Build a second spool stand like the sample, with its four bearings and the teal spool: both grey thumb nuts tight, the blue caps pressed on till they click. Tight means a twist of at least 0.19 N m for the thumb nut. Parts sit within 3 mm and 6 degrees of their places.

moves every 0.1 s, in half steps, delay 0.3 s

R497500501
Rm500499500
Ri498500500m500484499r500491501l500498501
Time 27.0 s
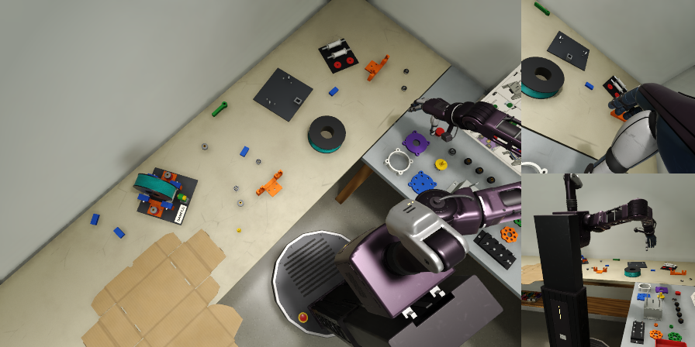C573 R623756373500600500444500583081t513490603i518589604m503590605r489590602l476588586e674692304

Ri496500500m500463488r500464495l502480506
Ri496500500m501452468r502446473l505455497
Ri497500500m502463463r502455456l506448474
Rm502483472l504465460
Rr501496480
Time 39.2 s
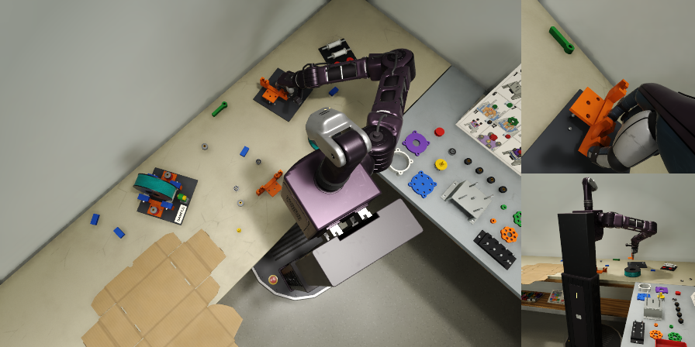C573 R519803425500600500418501558017t514519604i514559605m505538553r491536547l482535543e597728401

R499498497502498501500
hold
R501500496500500500500
hold
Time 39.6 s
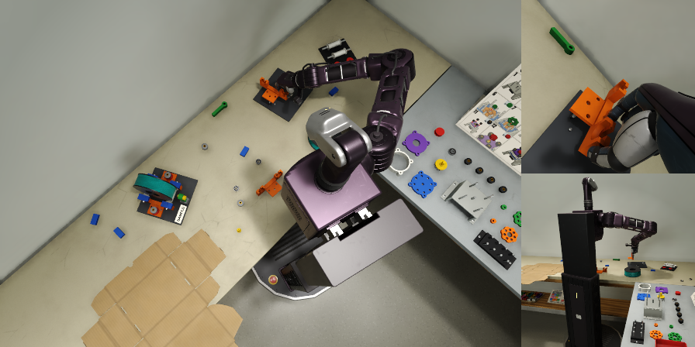C573 R519803425500600500418500558017t514519604i514559605m505538553r491536547l482535543e597728402

Rt503521494
hold
hold
R500514500499500502500
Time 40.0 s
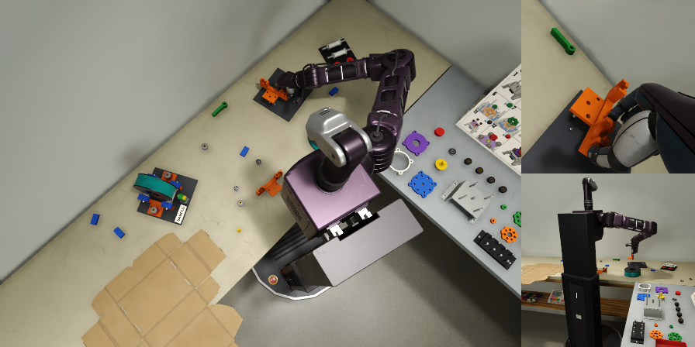C573 R519803424500600500418500557017t514519604i514559605m505538553r491536547l482535543e597728401

R499530502499500504500e493512500
R499536502498502506500
R501530503
R502518501501500503500
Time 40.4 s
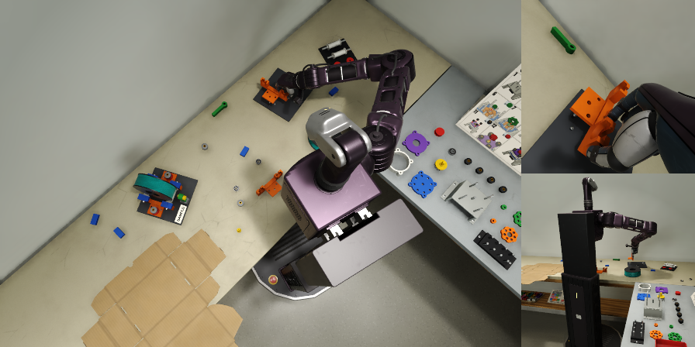C573 R519805425499600499418500557017t515519604i514559605m505538553r491536547l482535543e597728401

hold
hold
hold
R498502499500498500500
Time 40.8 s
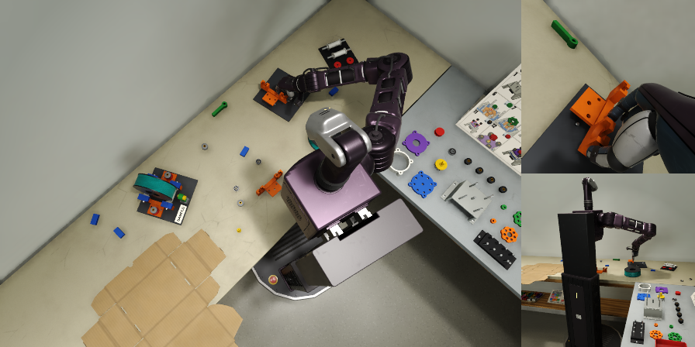C573 R519810425497600499418498558017t515519604i514559605m505538553r491536547l482535543e596731401

R498506499500496500500
R498508499500494500500
R498510499
R498510499
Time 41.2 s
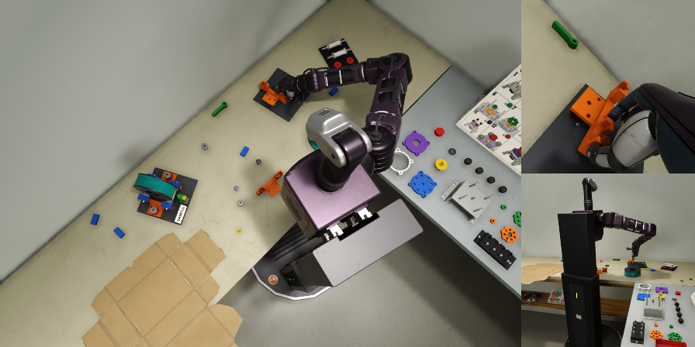C573 R519810425496600499418498557017t515519604i514559605m505538553r491536547l482535543e596732401

R499510497
R499510497
R498510496
R498498499t501521494i502480494
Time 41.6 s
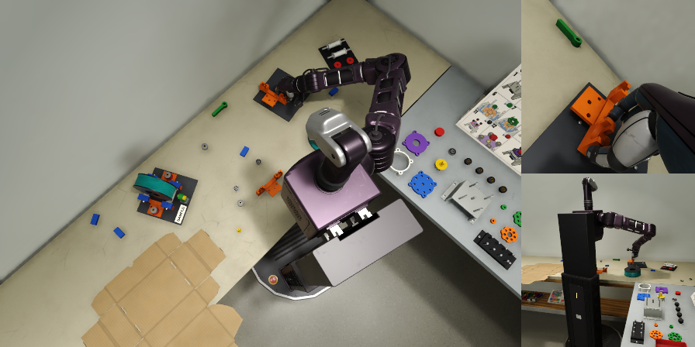C573 R519813426496600499417498555017t515519604i514558605m505538553r491536547l482535543e595732401

R497494498
hold
hold
hold
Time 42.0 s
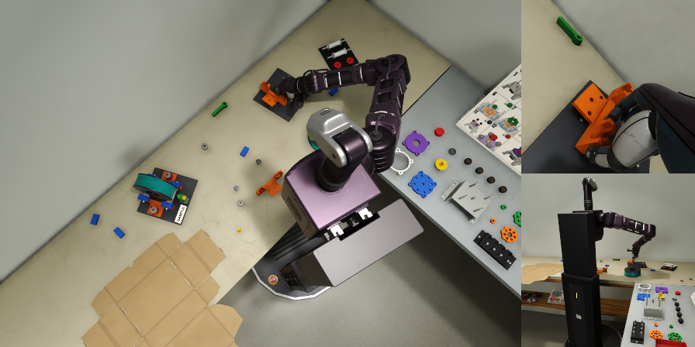C573 R520814426496600499417498555017t516518604i513558605m505538553r491536547l482535543e595733401

hold
R495494497505500496500
R493490496508500491500
R494488494509500489500t499521494
R494488494511500491500
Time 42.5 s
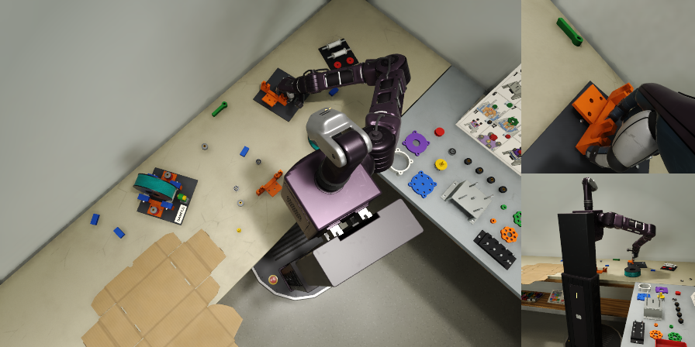C573 R519814425496600499417498555017t516518604i513558605m505538553r491536547l482535543e595733401

hold
R499496497
hold
hold
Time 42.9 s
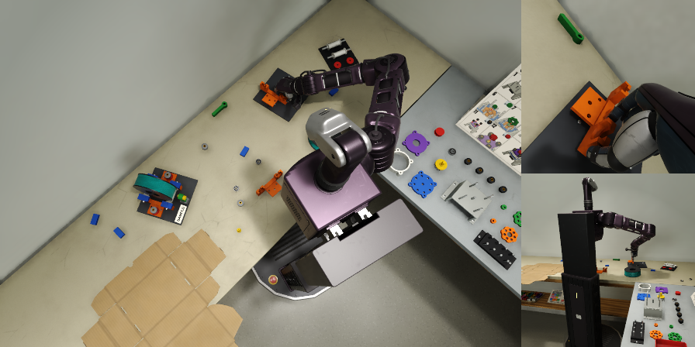C573 R519811425503600505416499555017t514519604i513558605m505538553r491536547l482535543e594733401

hold
R498498499499500502500
R500500500494502506500
R502500501492502509500
R504502501492504509500
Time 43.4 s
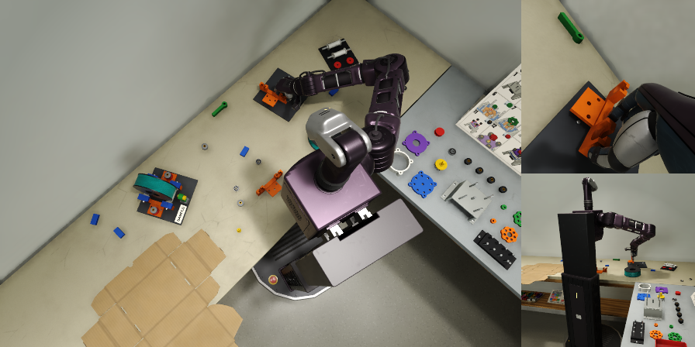C573 R519811425503600506416499555017t513519604i513558605m505538553r491536547l482535543e594733401

R504504501493502507500
R501506498
R498508499
R497510498
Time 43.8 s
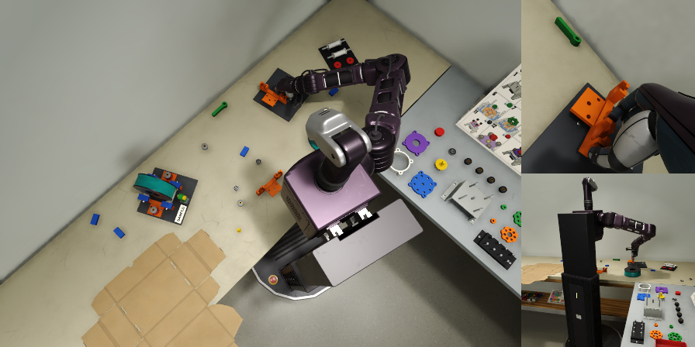C573 R519811425499600502417498556017t513519604i513558605m505538553r491536547l482535543e595733401

R499510497
R499510497
R499510497
R498508499
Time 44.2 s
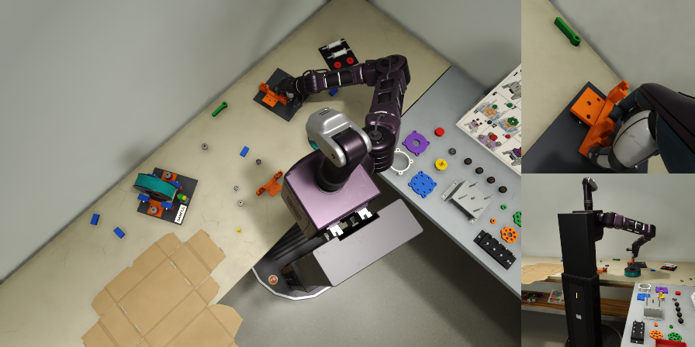C573 R519813425497600499417498556017t513519604i513558605m505538553r491536547l482535543e595734401

R498508499
R499510497
R499510497
R498508499
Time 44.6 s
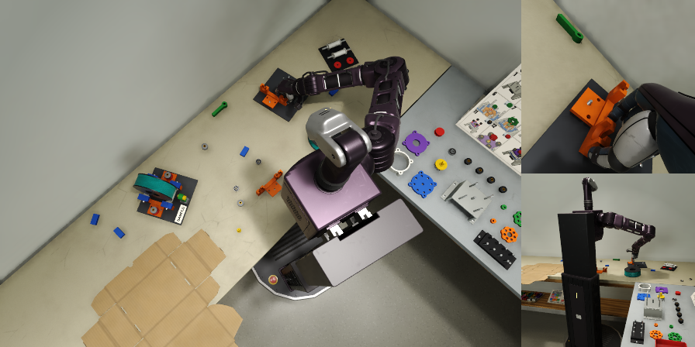C573 R519816425497600499418498556017t513519604i513558605m505538553r491536547l482535543e594735400

R498506499t503521494
hold
R499498497
hold
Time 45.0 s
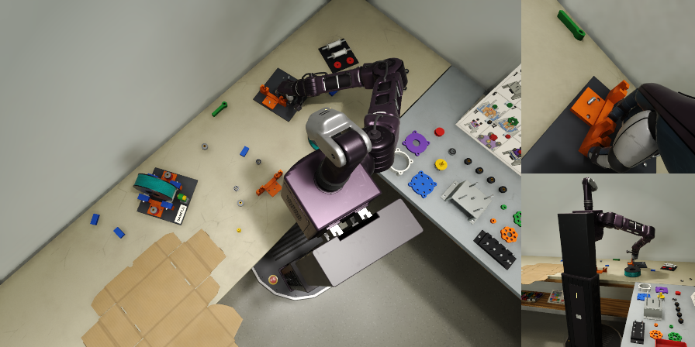C573 R519818425497600499417498556017t513519604i513558605m505538553r491536547l482535543e594737400

hold
hold
hold
hold
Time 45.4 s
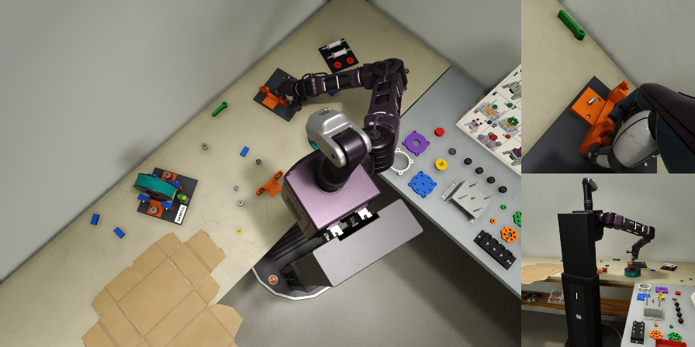C573 R519818425497600499417498556017t514519604i513558605m505538553r491536547l482535543e594737400

R498500499t501514497i501486496
Rt500503499i500497499
Rt500498500i500502500
Rt500497500i501504500
Rt500494500i500506500m500500501r500500501l500500501
Rt499493500i500508500m500499504r500499503
Rt499495500i500505500m500500505l500498504
Rt499498500i500503500m500500505r500498505l500499503
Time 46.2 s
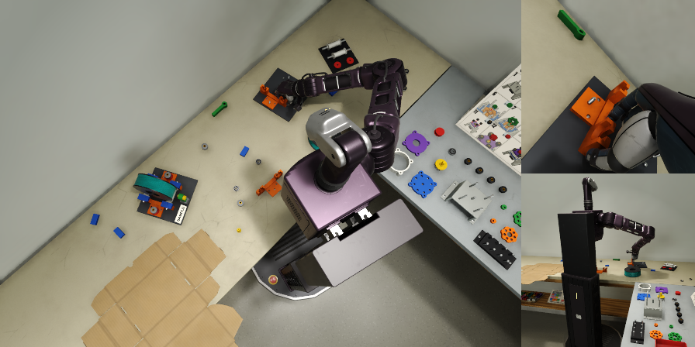C573 R519818425497600499417498556021t514516604i513561605m505538553r491536547l482535543e594737400

R499492497m500500505r500500504l501499505
R501474498m500499504r500500503l501499503
R506454502m500499503r500500502
R516442505r500500502l500500501
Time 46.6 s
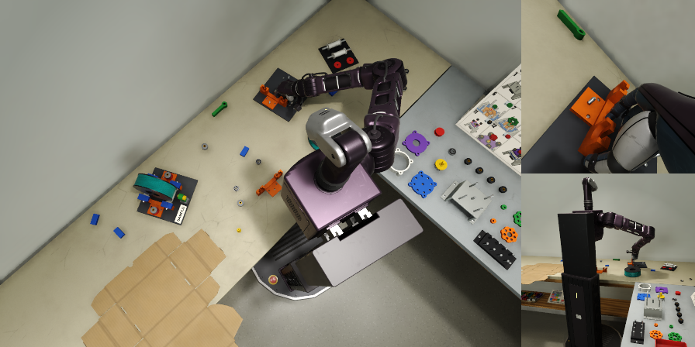C573 R519818425497600499417498556030t513510604i513568605m505538558r491534551l481534546e594737400

R520444506m500500501l500500501
R513468502r500500501
R504488501
Rr500499501
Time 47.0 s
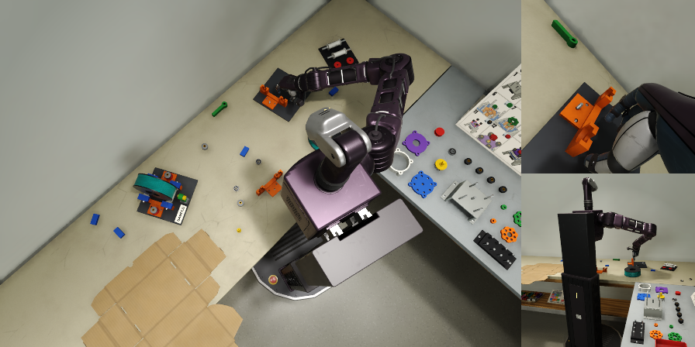C573 R521808426497600500418497557029t513510604i513568605m505536562r491534554l482533549e597731400

hold
Rt500498500i500502500
R507498504499508502500
R517498514501518503500
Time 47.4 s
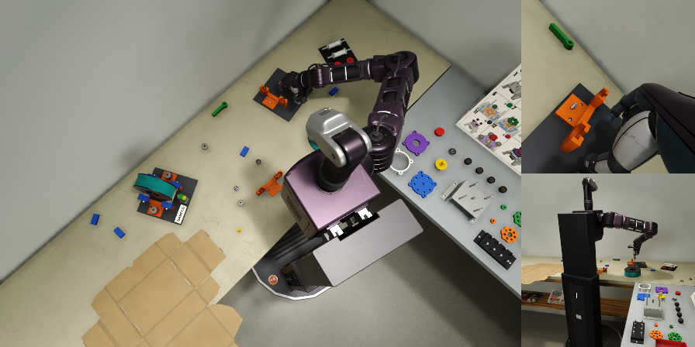C573 R523806427497600499418498556029t513510604i513568605m505537562r491534555l482533550e600728400

R526498522499528504500
R532498528500534507500
R537498531500536507500
R537500531500536507500
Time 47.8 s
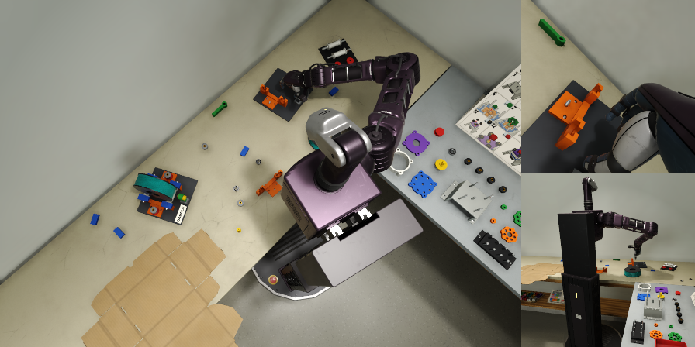C573 R525806429495600499422497563032t513509604i513570605m505537562r491534556l482533550e601729399

R535498530498536506500
R534498532498538506500
R536498533500538507500
R535498530501536506500
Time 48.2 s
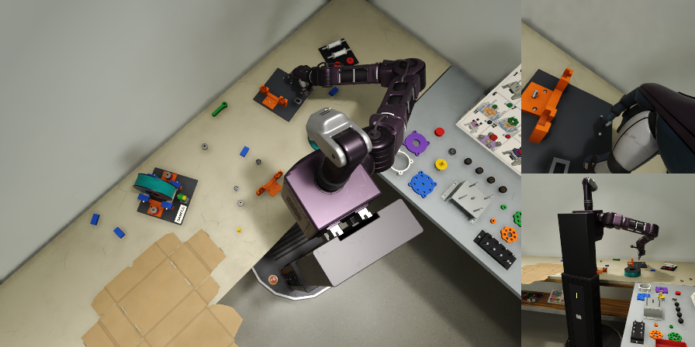C573 R532806435490599500441494581032t513509604i513570605m505537562r491534556l482533550e606731396

R535498530501536506500e508498496
R535498530500536507500
R536498533500538507500
R537498531498538506500
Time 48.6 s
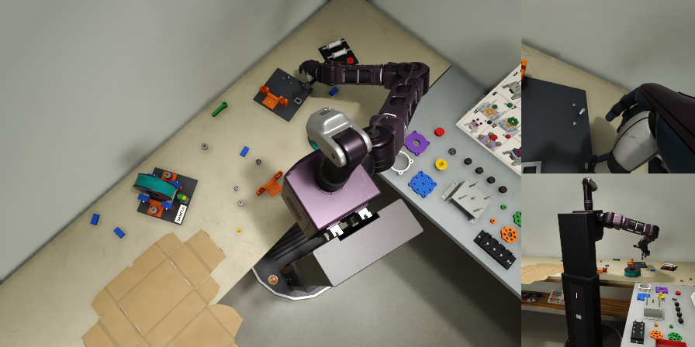C573 R540805442486599503465492593032t513509604i513570605m505537562r491534556l482533550e608733394

R535498530498536506500
R535498530500536507500
R535498530500536507500
R534498532498538506500
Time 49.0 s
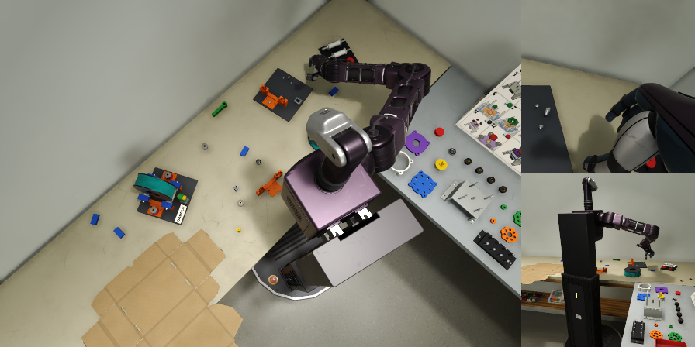C573 R547805450482598506492492599032t513509604i513570605m505537562r491534556l482533550e609733393

R532498531499538504500
R533498529499536504500
R535498530500536507500
R535498530500536507500
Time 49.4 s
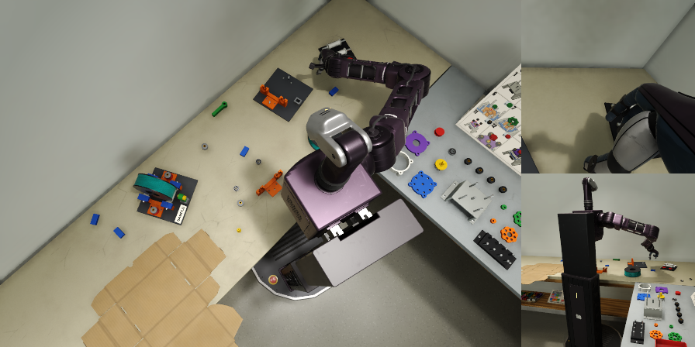C573 R555805457479597510519493598032t513509604i513570605m505537562r491534556l482533550e609734393

R535498530498536506500
R535496530499536504500e483502511
R532496531501536506500e483500511
R532498528501536506500
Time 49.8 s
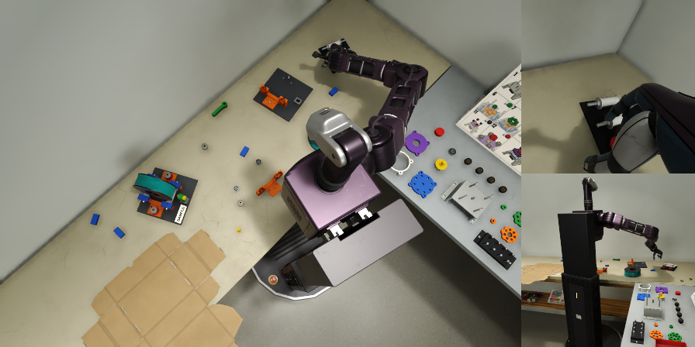C573 R561805463478596515541495591032t513509604i513570605m505537562r491534556l482533550e608735394

R528498526499532504500
R525496521499526504500
R516498513501518503500
R507498504
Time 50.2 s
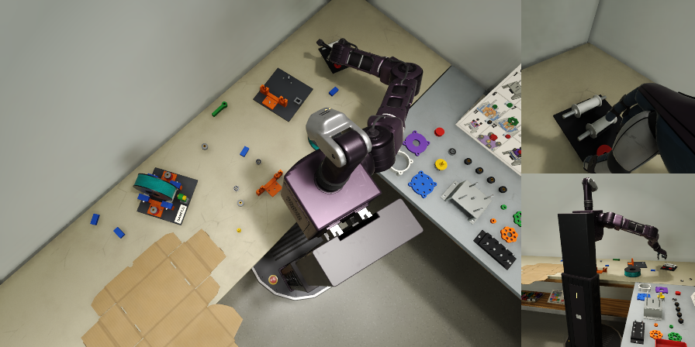C573 R569805470478595521565498576032t513509604i513570605m505537562r491534556l482533550e604735396

R500498500500502500500
hold
hold
B498501500
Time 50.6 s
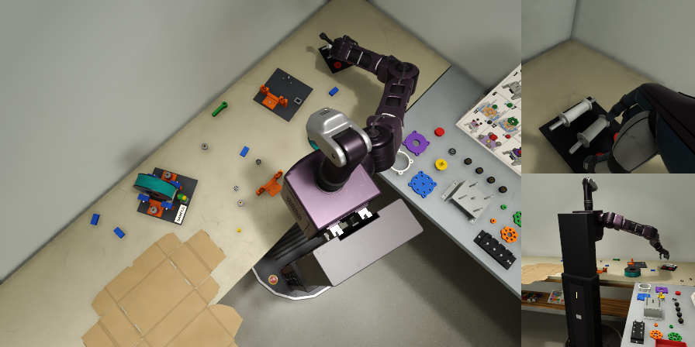C573 R572804473479595523573500568032t513509604i513570605m505537562r491534556l482533550e602736397

B490505500
B477511500
B464517500
B454522499
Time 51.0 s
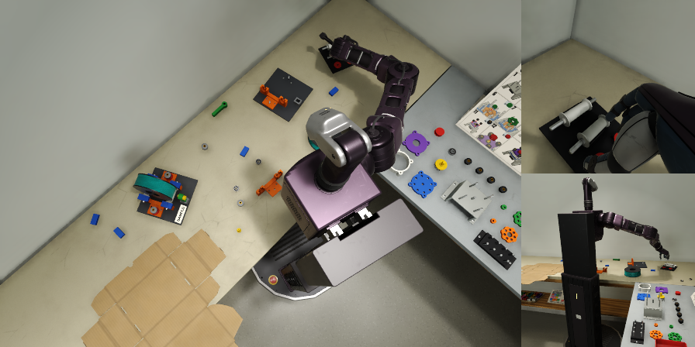C573 R572805473479595523573500568032t513509604i513570605m505537562r491534556l482533550e602736396

B449524499
B449524499
B456521500
B466517500
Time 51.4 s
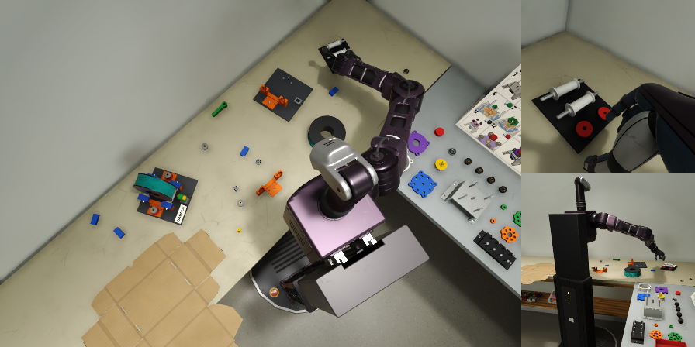C573 R573804458479595523573500568032t513509604i513570605m505537562r491534556l482533550e604736381

B478511500
B491505500
B496505500
B493512500
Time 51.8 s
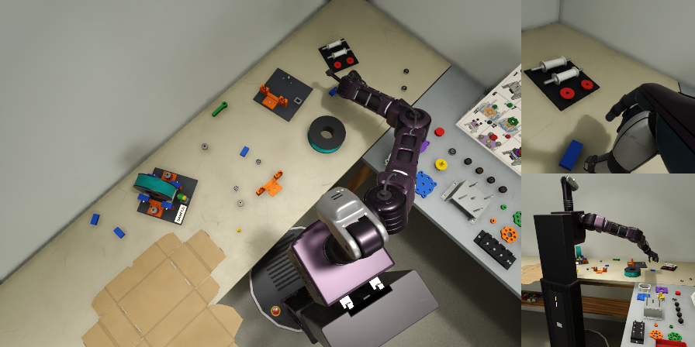C573 R576804434479595523573500568032t513509604i513570605m505537562r491534556l482533550e605736360

B488521500
B482529499
B478536499
B473543500
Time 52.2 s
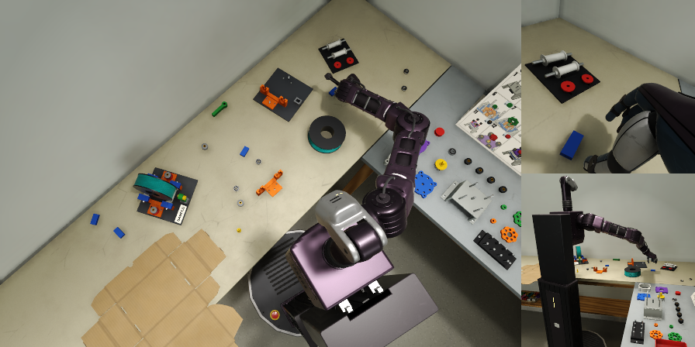C573 R574806432479595522573501568032t513509604i513570605m505537562r491534556l482533550e604736355

B470548500
B468552500
B466556500
B464558500
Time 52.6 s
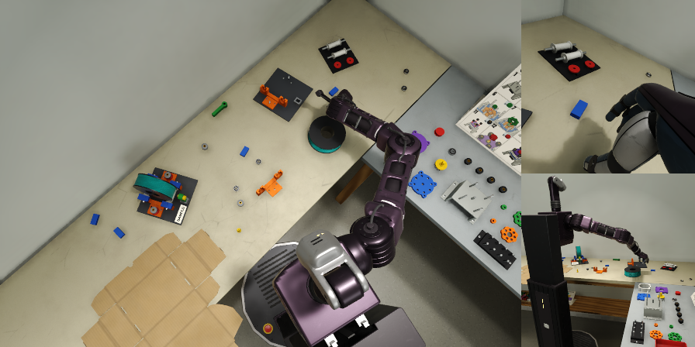C573 R565804413479595523573500568032t513509604i513570605m505537562r491534556l482533550e596736339

B463559499
B464558499
R501500498 B465558500
B466555500
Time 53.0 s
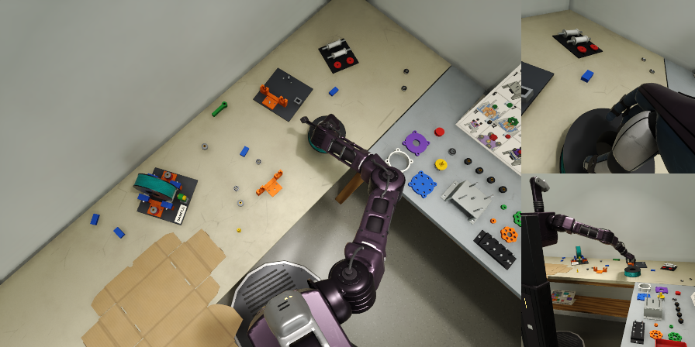C573 R551804388479595523573500568032t513509604i513570605m505537562r491534556l482533550e583736315

B468553500
B471547500
B474542500
B478535499
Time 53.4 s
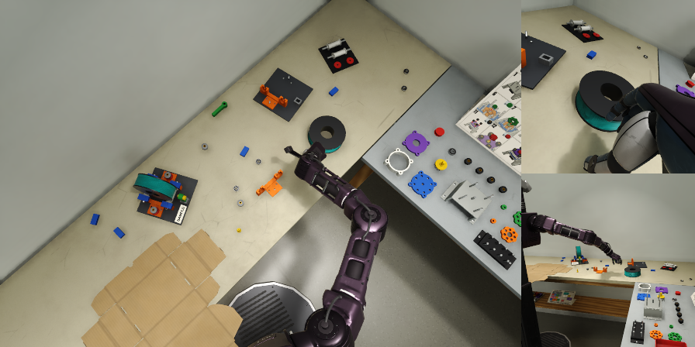C573 R538804362479595523573500568032t513509604i513570605m505537562r491534556l482533550e569736289

B483529499
B487521500
B492513500
B497506500
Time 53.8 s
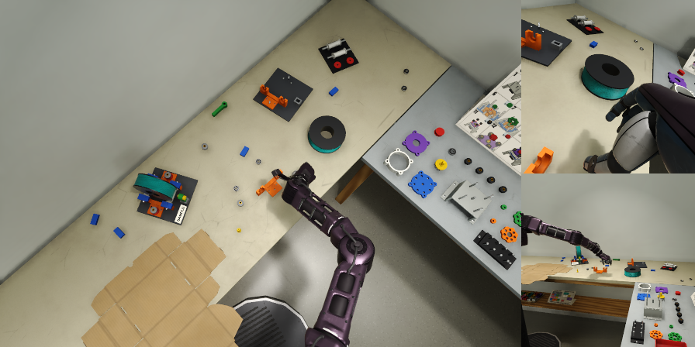C573 R529804345479595523573500568032t513509604i513570605m505537562r491534556l482533550e559736270

B503511500
B507524500
B511539500
B513548500
